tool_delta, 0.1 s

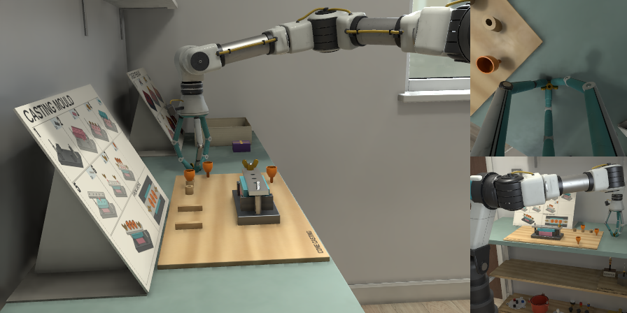R -117 322 1307, 0 100 0, -36 0 93, 11, tips 0 -10 199, 10 6 199, -12 7 199. Base. Camera 334, 0 22 98, 100 2 0

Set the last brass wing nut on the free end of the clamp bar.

R500500490500500500489t500507498i491494496m509495497 B500500500
